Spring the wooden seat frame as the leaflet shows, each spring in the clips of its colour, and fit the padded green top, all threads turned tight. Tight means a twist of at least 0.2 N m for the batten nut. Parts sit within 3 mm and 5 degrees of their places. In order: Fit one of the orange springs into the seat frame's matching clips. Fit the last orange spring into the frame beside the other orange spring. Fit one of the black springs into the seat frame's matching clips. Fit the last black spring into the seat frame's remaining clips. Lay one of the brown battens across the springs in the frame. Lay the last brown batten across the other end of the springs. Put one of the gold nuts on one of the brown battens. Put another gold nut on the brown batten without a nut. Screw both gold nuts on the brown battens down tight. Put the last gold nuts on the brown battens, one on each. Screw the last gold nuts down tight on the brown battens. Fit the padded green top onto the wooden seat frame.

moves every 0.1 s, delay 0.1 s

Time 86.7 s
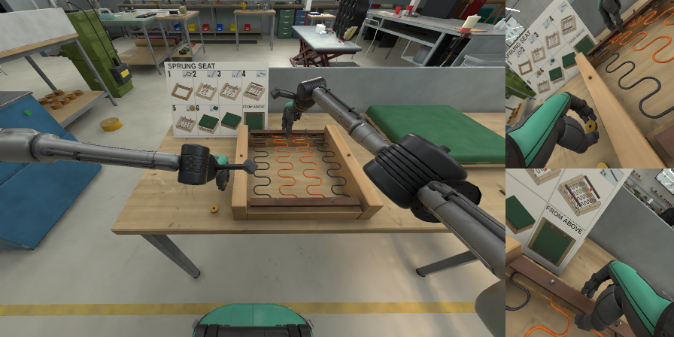C546 R535600399492600496498504600032t514504624i523552626m508551624r490543556l478542551e563552295 L478603330500600504500504400017t515470624i523438625m506437625r490457556l478458551e400527281 E500538

Rt500506500i499504500m499505500
Rt500505500i499504500m499505500
Ri499504501m499506501
Rt500502500i499504500m499506501
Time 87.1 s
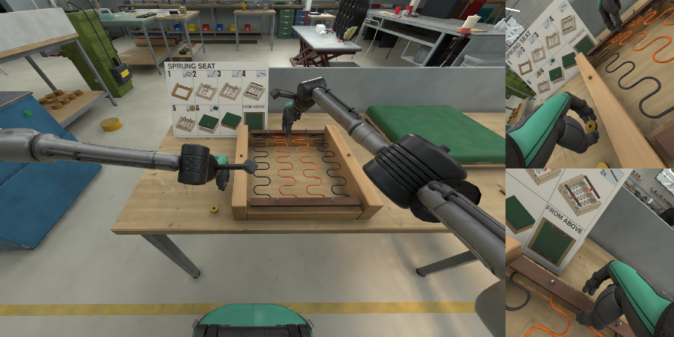C546 R535600399492600496498504600032t514510624i521557626m507558624r490543556l478542551e563552295 L478603330500600504500504400017t515470624i523438625m506437625r490457556l478458551e400527281 E500538

Ri500504500m498507501
Ri500504500m498506501
R500498500t501512500i503512499m501508501r500498507l501498506
R501490500t501508500i503514498m502511500
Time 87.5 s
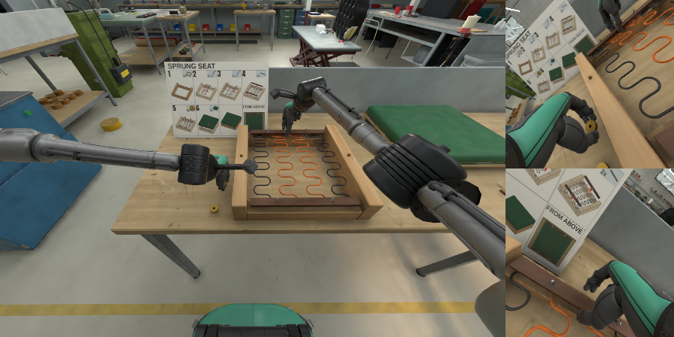C546 R535600399492600496498504600037t514511624i521562627m505566625r490543556l478542551e563552295 L478603330500600504500504400017t515470624i523438625m506437625r490457556l478458551e400527281 E500538

R500480499t501502500i502516499m502515500 L499499500
R495470493501498500500t501496500i501517500m500515500e515493500 L495497502500501500500e497495497
R488467483500496500500t500492500r500500502l500500502 L491494504500503500500
R479471470500494499500t500493500m500505500r500500502 L487491505500504500500
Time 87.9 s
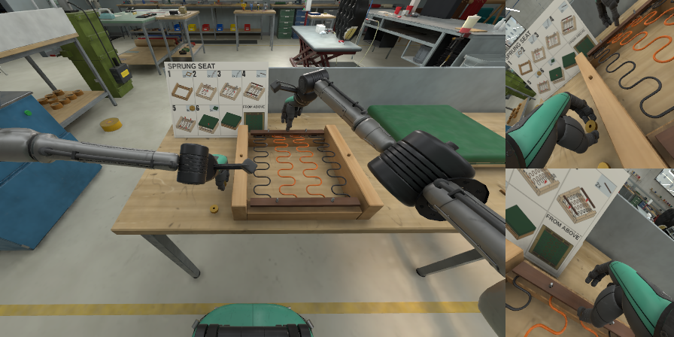C546 R534593398492600497497503600051t515515624i524580626m506581625r490541563l479540557e566551295 L477603331500600504500504400017t515470624i523438625m506437625r490457556l478458551e399527280 E500538

R471477461500492499500r500500502 L484490506499505500500
R467482456500491499500t500498500l500499501 L481487507499507500500
R466485455500491499500r500499501 L479485509500509500500
R466488454500490499500 L477483510500510500500
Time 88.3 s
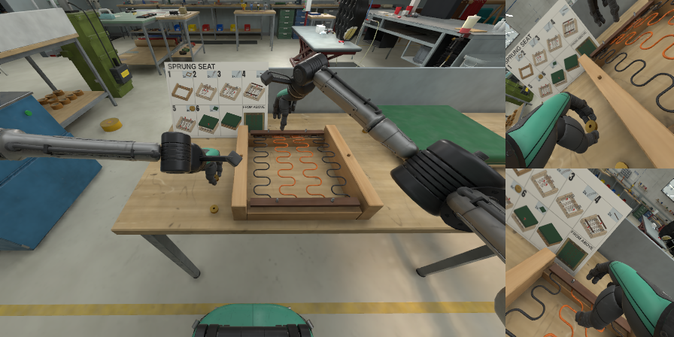C546 R524583384494600497486502599063t515508624i524586626m506586625r490541565l478540559e576554292 L471599333500600502492502400017t515470624i523438625m506437625r490457556l478458551e393525274 E500538

R466491453500490499500 L475483511500511500500
R465493453501489499500e507505496 L475482511499511500500t499488497m500509496
R465495453501489499500 L476483511499512500500t500487497m500510496e487496481
R465496453500489500500 L476483511500512500500t500488497m500509496e489496483
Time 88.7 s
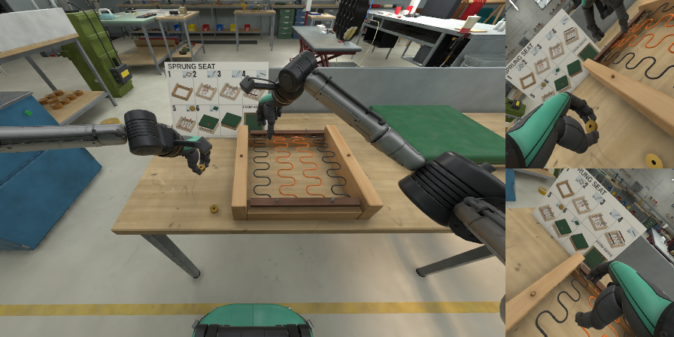C546 R507578362496600499470500595064t515507624i524586626m506586625r490540566l478539559e581557290 L460591338501600501475502403017t514470624i523439625m506437625r490457556l478458551e385523263 E500538

R465499453500489500500 L475483511500512500500t501486496m499510496
R465502453501489499500 L475483511499511500500t501484495i500504498m499511495
R465504454501490499500 L475483511499511500500t501483494i500505498
R466507454500490499500 L475484511500511501500t501482494
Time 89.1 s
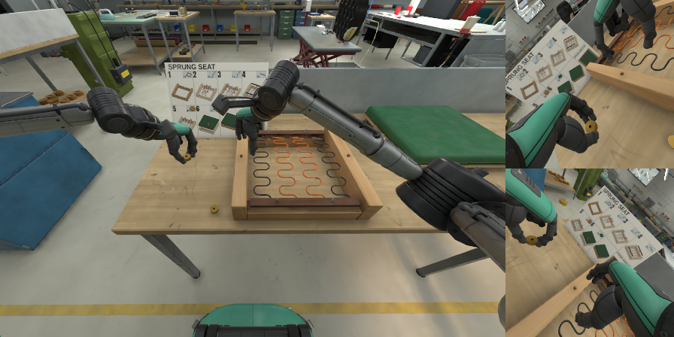C546 R493578343497600500456499590064t515507624i524586626m506586625r490540566l478539559e578561289 L449584343501600501459501409017t514470624i524439624m506437625r490457556l478458551e381523258 E500538

R466511455501490500500 L476486510500510501500t501481494i499505499m500512495
R468518457501490500500 L479490509500508501500t501484495i499504499m500511495
R470524459501491500500e488512499 L482493508500506500500t501486496i499503499m500510495
R475530466501492500500 L486499506500505500500t501488497m500509496
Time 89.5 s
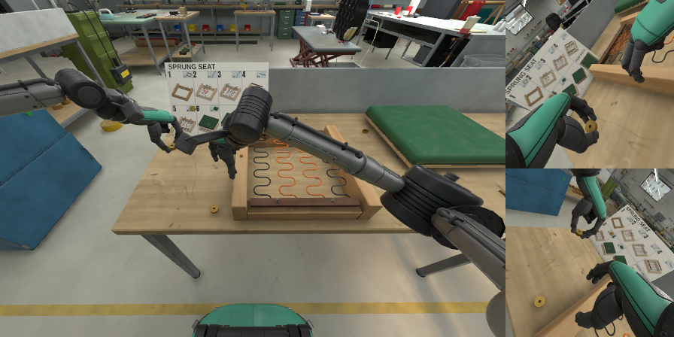C546 R480583326498600501445498583064t515507624i524586626m506586625r490540566l478539559e574564289 L440579347500600500448501415017t515469624i524439625m506437625r490457556l478458551e380524256 E500538

R481534474501493500500 L490503504500504500500
R489533484500494500500 L495503502
R495527492500496500500
R499516497500498500500
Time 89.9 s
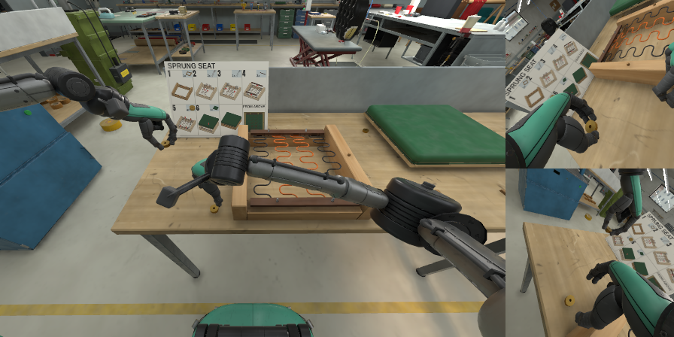C546 R472598314498600502436497577064t515507624i524586626m506586625r490540566l478539559e571571286 L436579349501600500443501418017t515470624i524439624m506437624r490457556l478458551e380525256 E500538

hold
hold
hold
R499508502t500506500i500495500m500494500
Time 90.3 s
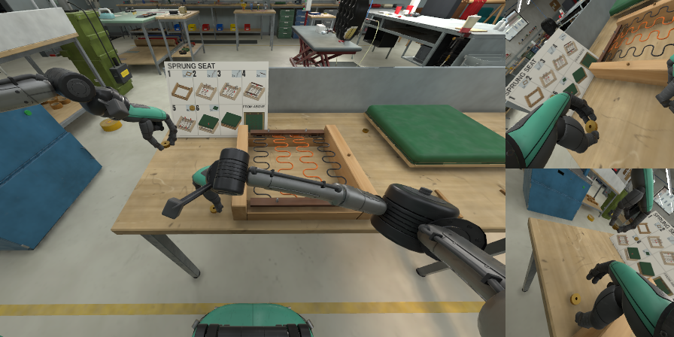C546 R472601314498600502435497576064t515507624i524586626m506586625r490540566l478539559e571572286 L436579349501600500443501418017t515470624i524439624m506437624r490457556l478458551e380525256 E500538

R498516503t500511500i500490500m500489500 L500499500
R498522501500500501500t500511500i500489500m500489500
R499523500t500503500i500499500m500498500
R500519500t501510499i499496499m500496499r500501498l501500499
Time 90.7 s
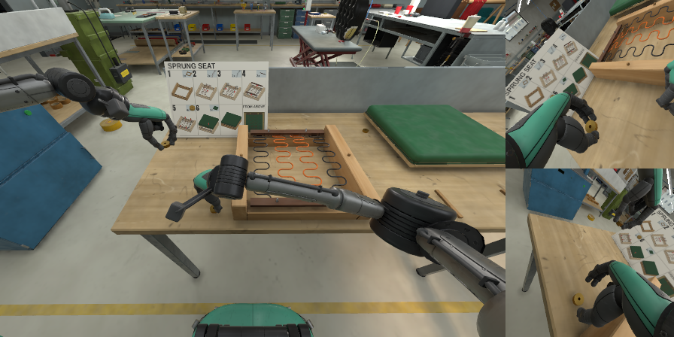C546 R471606315498600502435497576046t515516625i524578626m506577625r490540566l478539559e571574284 L436579349501600500443500418017t515470624i524439624m506437624r490457556l478458551e380525256 E500538

R500513500t500502500i500498500m500499500r500501500l501500500
R500510500t500505499i500494499m500496499
R500510500t499498500i500499500m500500501r500500501l500500501
R500506500t500498500
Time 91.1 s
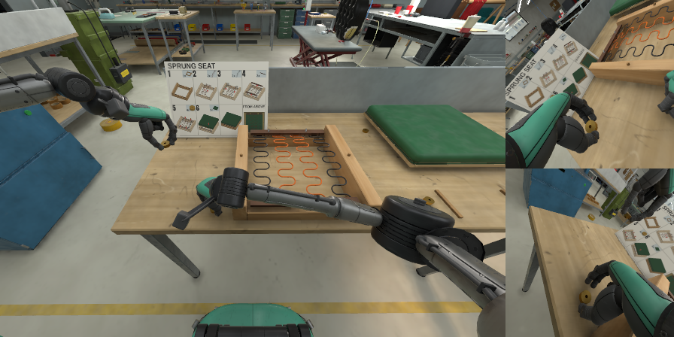C546 R471613315498600502435497576038t515521624i524574625m506574625r490541565l479539559e572577282 L436579349500600500443500418017t515470624i524439624m506437624r490457556l478458551e380525256 E500538

Rm500501500
Rt500497501 Lt502487496i500502500
hold
Rt500500501i500498500m500497500
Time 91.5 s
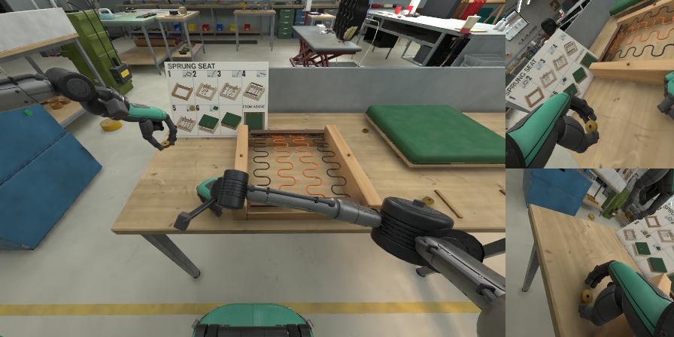C546 R471614315498600503435496576038t515521624i523574625m506574625r490541566l479539560e572577282 L436579349500600500443501418017t515470624i524439624m506437624r490457556l478458551e380525256 E500538

Rt500506500i500492500m500492500
Rt500511500i500489500m500489500
Rt500512500i500488500m500488500
Rt500512500i500490500m500490500
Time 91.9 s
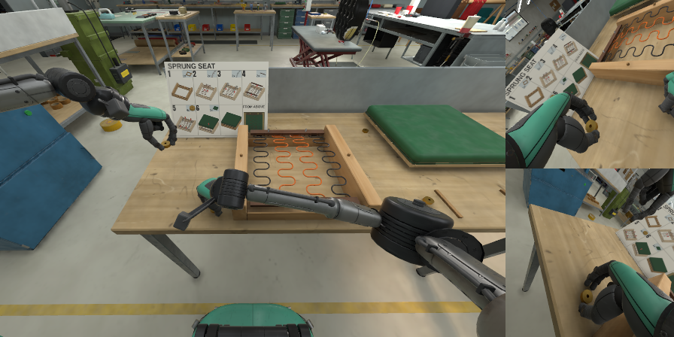C546 R471614315498600502435497576026t515525625i523566625m506566625r490541566l479539560e572577282 L436579349500600500443501418017t516470624i524438625m506437624r490457556l478458551e380525256 E500538

Rt500506499i500495500m500498500
Rt500506498i500499499m500498499
Rt501514495i499496498m499494497r500500498l500500498
Rt502523493i499492497m499490496r500500497
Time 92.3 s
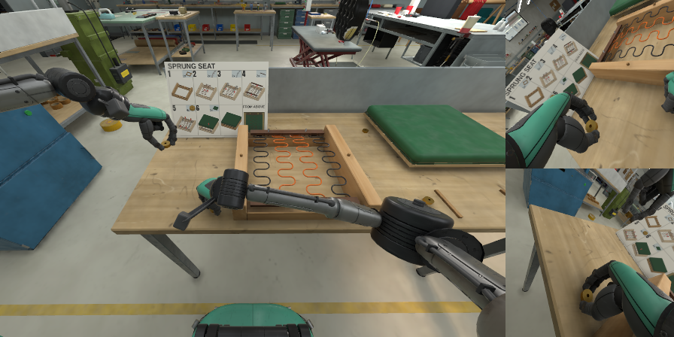C546 R471614315498600502435497576020t515527625i524561626m507562626r490541566l479539560e572577282 L436579349500600500443501418017t516470624i524438625m506437624r490457556l478458551e380525256 E500538

Rt503524492i498490497m499489495l501500497
R500502500r500500497l501501497
R500496500t502522493r500500497e501496503
R500488500l501500498
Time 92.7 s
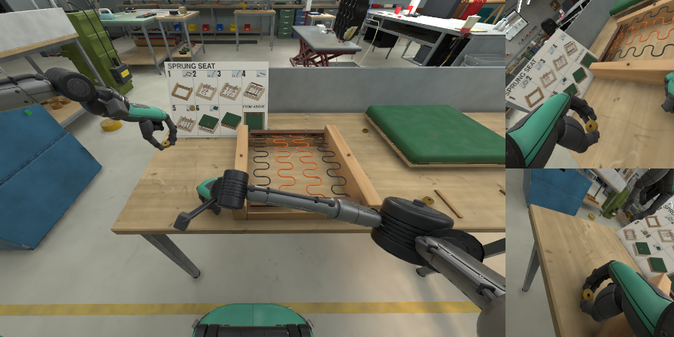C546 R471614315498600502435497576017t515529624i523560625m506562625r490540563l479539556e572577282 L436579349500600500443501418017t516470624i524438625m506437624r490457556l478458551e380525256 E500538

R500476500500498500500t501519494i499492497m500490496r500500497l500500498
R499467500500496500500t501515496i499494498m500492497l500500498 Lt499488497i499504499
R497458501500492500500r500501497l500500498
R495452501500490500500l500501498
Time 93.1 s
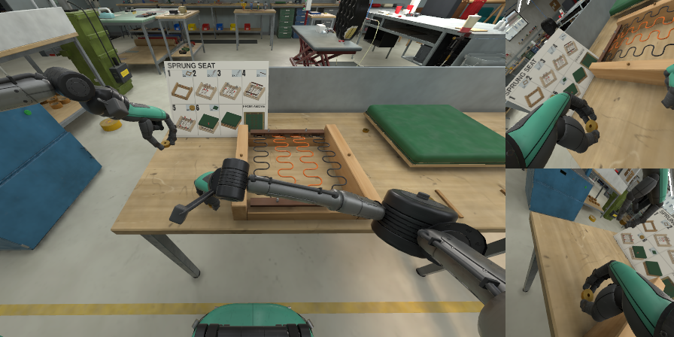C546 R470603315498600502432497573017t515529624i523560625m506562625r490540559l479540553e571571286 L436579349501600500443501418017t516470624i524439625m506437624r490457556l478458551e380525256 E500538

R493452501500489500500t501517495e494476514
R494456501500490500500t501516496r499501498
R495464501500493500500l500501499 Lt501487496i499502499m499508497
R497473500500495500500r499501499
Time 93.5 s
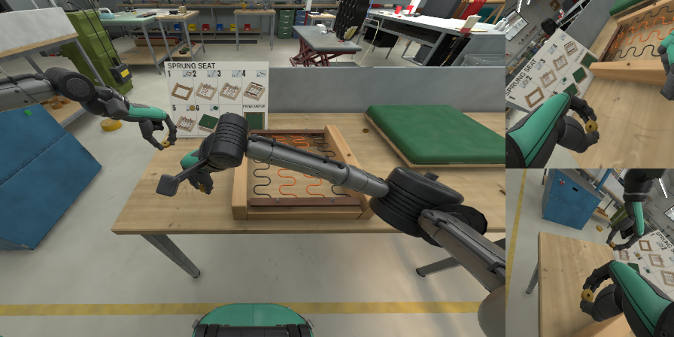C546 R468584315497600502422496562017t515529624i523560625m506562625r490542557l479541552e569563291 L436579349501600500443500418017t515470624i524439625m506437624r490457556l478458551e380525256 E500538

R499485500
hold
R500500500
hold
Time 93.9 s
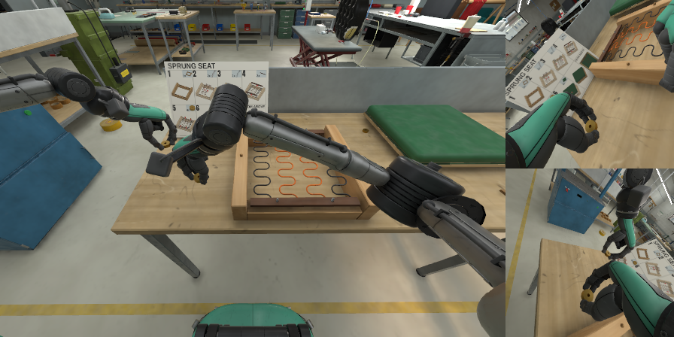C546 R467579315497600502420496560017t515529625i523560625m506562625r490542556l478541551e568561292 L436579349500600500443500418017t515469624i523438625m505436625r490457556l478458551e380525256 E500538

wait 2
B500500497
B500499489
B501498478
B501498466
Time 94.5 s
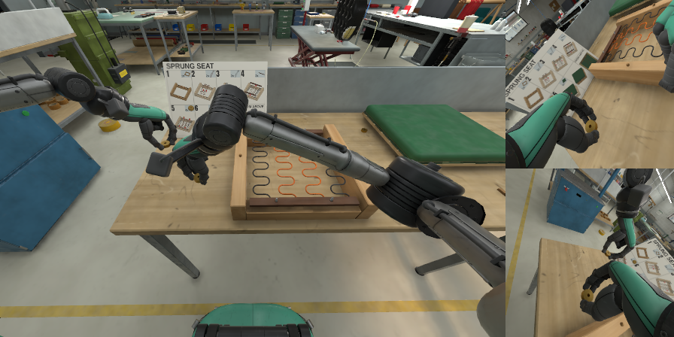C546 R467579315497600502420497560017t515529625i523560625m506562625r490542556l478541551e568561292 L436579349501600500443501418017t515469624i523438625m505436625r490457556l478458551e380525256 E500538

B501497455
B501496445
B502495437
B502495430
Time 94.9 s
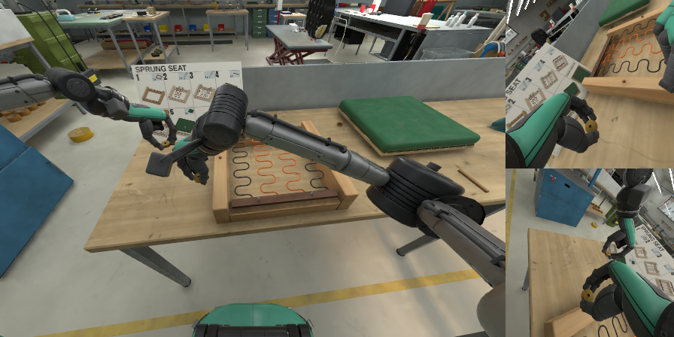C546 R467579315497600502420497560017t515529625i523560625m506562625r490542556l478541551e570561290 L436579349501600500443501418017t515469624i523438625m505436625r490457556l478458551e382525259 E500538

B502495425
B502494421
Lt499488497i500504499 B502494420
B502494420
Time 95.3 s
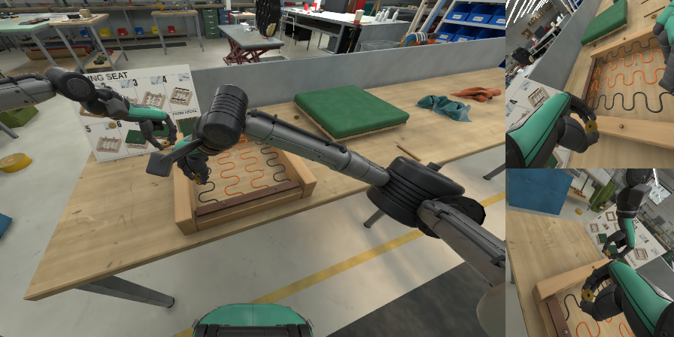C546 R467579315497600502420497560017t515529625i523560625m506562625r490542556l478541551e571561290 L436579349501600500443500418017t515469624i523438625m505436625r490457556l478458551e382525259 E500538

B502494422
B502495426
B502495432
B502496440
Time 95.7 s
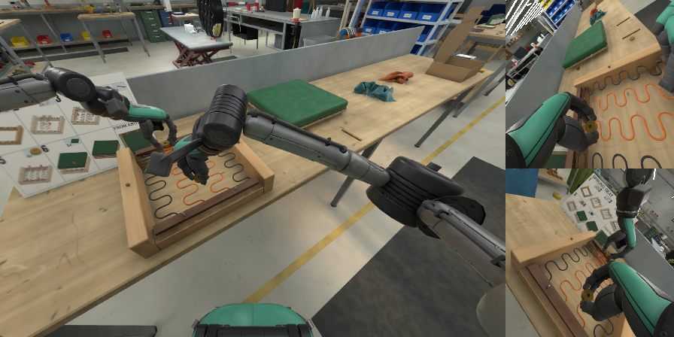C546 R467579315497600502420496560017t515529625i523560625m506562625r490542556l478541551e567561292 L436579349500600500443500418017t514470624i524439625m505437625r490457556l478458551e380525255 E500538

B501496449
B501497458
B501498469
Lt501487496 B501499481
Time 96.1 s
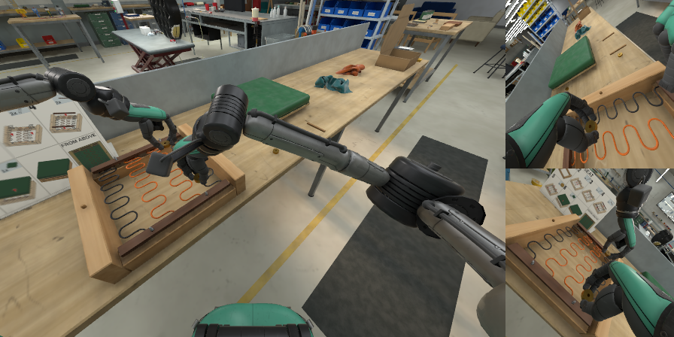C546 R467579315497600502420496560017t515529625i523560625m506562625r490542556l478541551e568561292 L436579349500600500443500418017t514470624i524439625m505437625r490457556l478458551e380525256 E500538

hold
hold
hold
hold
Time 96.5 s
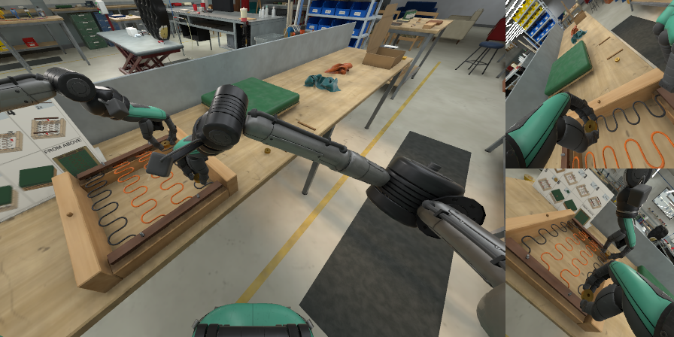C546 R467579315497600502420496560017t515529625i523560625m506562625r490542556l478541551e568561292 L436579349500600500443500418017t515469624i524439625m505436625r490457556l478458551e380525255 E500538

hold
R499501500500498500500 L491500500500496500500
R498502500500497500500 L481501499500492500500
R497503499500495500500 L473501499500489500500
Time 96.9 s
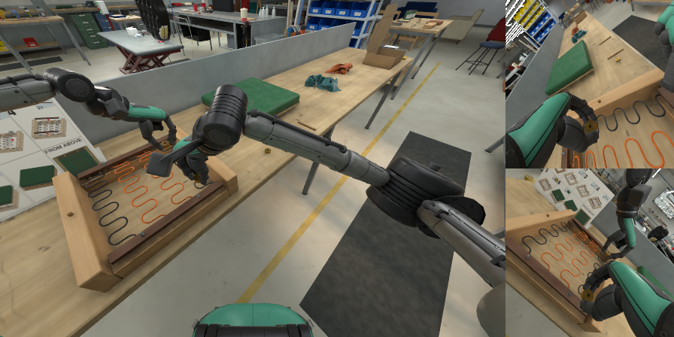C546 R467579315497600502420496559017t515529625i523560625m506562625r490542556l478541551e567561292 L434579349500600500445500416017t515469624i524439625m505436625r490457556l478458551e379525255 E500538

R497503499500494500500 L468501499501486500500
R498504499500494500500 L466500499501484500500
R498504499500493500500t500516495m500491496r500501500 L465500498500482500500
R497505500500491500500 L466499499500481500500
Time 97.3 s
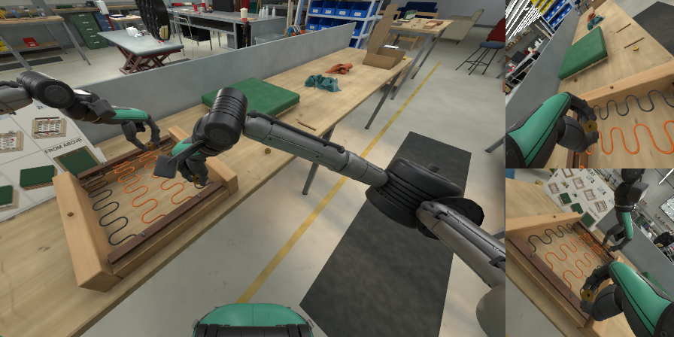C546 R466581315497600502415497553017t515529625i523560625m506562625r490542556l478541551e568562292 L422580349501600501462501407017t515469624i524439625m505436625r490457556l478458551e377528248 E500538

R496505500500490500500 L467500499501481501500
R496505499500490501500 L468500499501482501500t501487496
R497505499500491500500 L467500499500482501500
R497504500500491500500 L467500499500481500500
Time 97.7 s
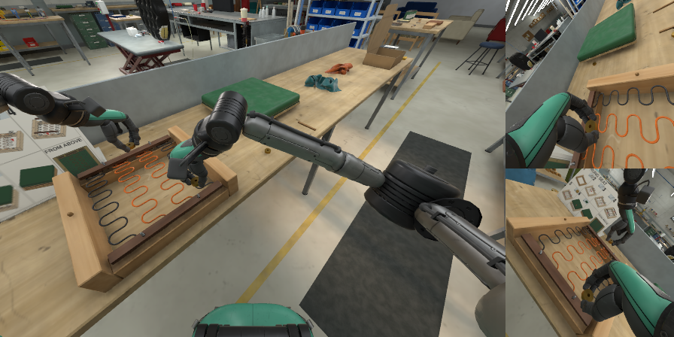C546 R464583315497600501408496539017t514529624i523560625m507562625r490543556l478542551e567563291 L406580348501600502492502400017t515469624i524439625m505436625r490457556l478458551e374530242 E500538

R497504500500492500500 L467500499501481500500i499504499
R497504500500493501500 L467501499501482501500
R497504500500494500500 L466502499500482501500
R498503500500495500500 L466504499500483501500
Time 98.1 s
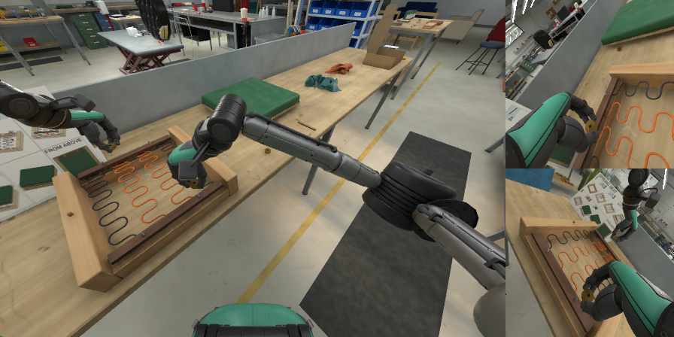C546 R463585315496600501404496529017t514529624i523560625m507562625r490543556l478542551e566563291 L393580348500600503516503401017t515469624i524439625m505436625r490457556l478458551e374531239 E500538

R499502499500496500500 L468506499500484501500
R499501499 L475509499500487501500
Rt502515496 L483511499501491501500
R500500500 L491508500501495500500
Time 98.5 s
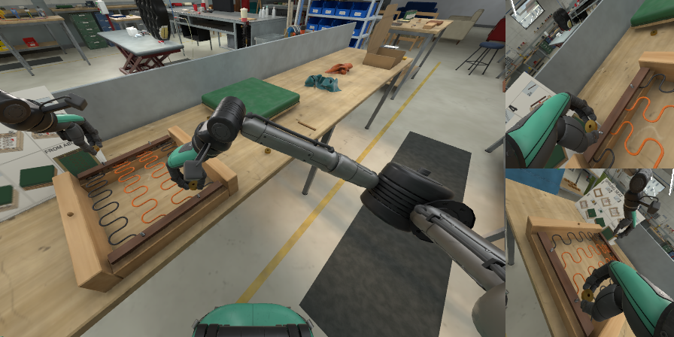C546 R462586315497600501403497524017t514529624i523560625m507562625r490543556l478542551e566564291 L379583348499600503540503408017t515469624i524439625m505436625r490457556l478458551e374532239 E500538

L497503500500498500500
hold
hold
R501506499 L502506499
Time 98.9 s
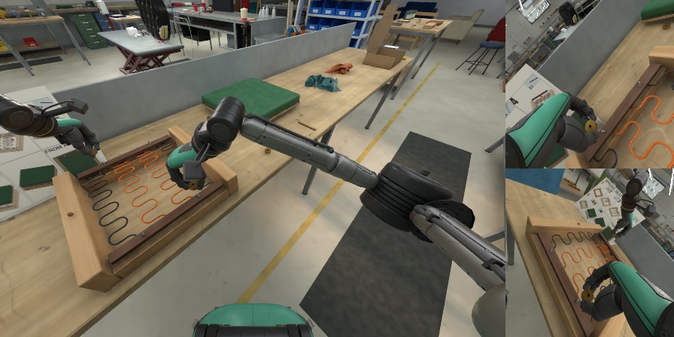C546 R462586315497600501403496524017t514529625i523560625m507562625r490543556l478542551e566564291 L378585348499600503543504410017t515469624i524439625m505436625r490457556l478458551e374533239 E500538

R502512499 L503513499
R502515499 L504517499
R502514499 L504516499
R501511500 L501512499
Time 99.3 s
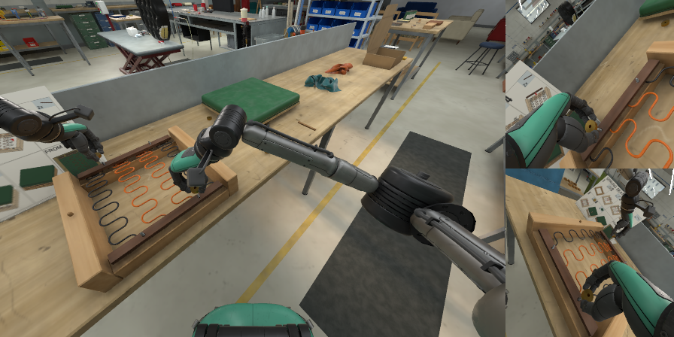C546 R463590315496600501403496524017t514529625i523560625m507562625r490543556l478542551e567566290 L379590347499600503543503410017t515469624i524439625m505436625r490457556l478458551e374533239 E500538

R499506501 L499506500
R498503501 L497503501
R498503501 L498503501
R499504501 L499503500
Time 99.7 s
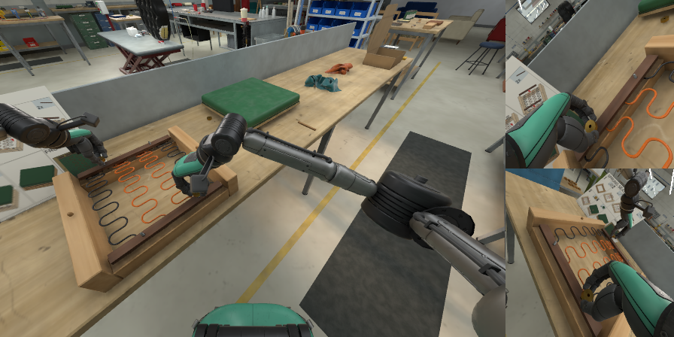C546 R463594315497600501403497524017t514529625i523560625m507562625r490543556l478542551e567567289 L378593348499600503543504410017t515469624i524439625m505436625r490457556l478458551e374534240 E500538

R500504500 L500504499t502486496
Lt501487496m501508497
hold
L500499500
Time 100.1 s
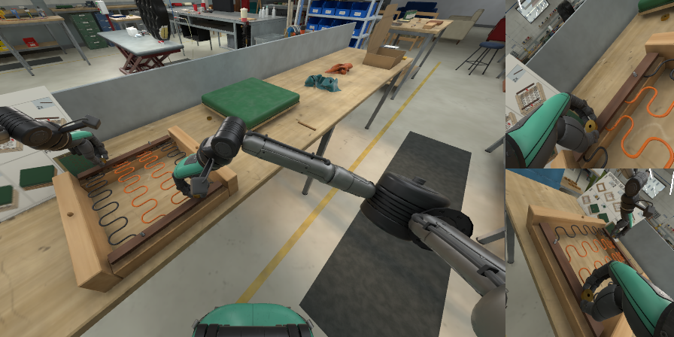C546 R462595315497600500403497524017t514529625i523560625m507562625r490543556l478542551e566568289 L378595347499600503542503410017t515470624i524439625m506436625r490457556l478458551e374534240 E500538

hold
hold
R500501500 L500501500
R500502500 L500502500
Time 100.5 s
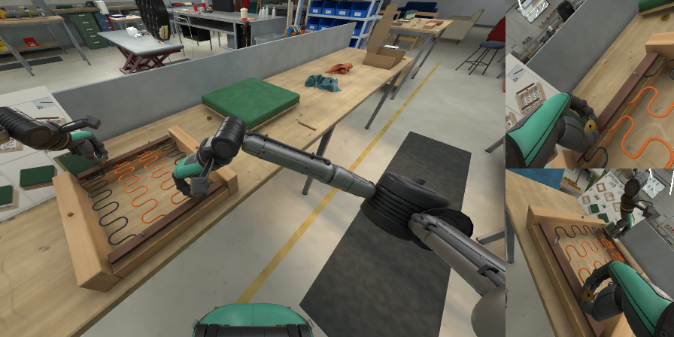C546 R462595315497600501403497524017t514529625i523560625m507562625r490543556l478542551e566568289 L378595348499600503543504410017t515470624i524439625m507436625r490457556l478458551e374534240 E500538

R501503500 L500503500
R501503500 L499503500
R500502500 Lt501486496m499509497
Rt503517495i499493498m499489495 Lt501484495i499505498m499510496
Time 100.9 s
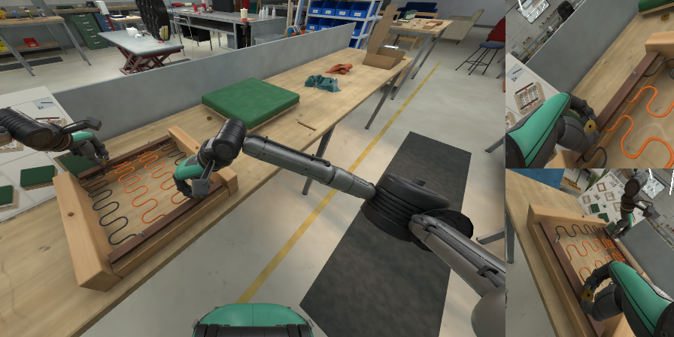C546 R462596315496600501403496524017t514529625i523560625m506562625r490543556l478542551e566568289 L378596348499600504542504410017t515470624i524439625m506437625r490457556l478458551e374534240 E500538

Rt503520494i499492497m499488495 Lt501482494i499506498
Rt503522493i499491497m499488494 Lt502480494i499506498m500511496
R500502500500502500500 L499503499500502500500
R500502500500510500500 L500503500499509500500
R500502500500521499500 L500503500499517500500
R500502500500534499500 L500504499499527500500
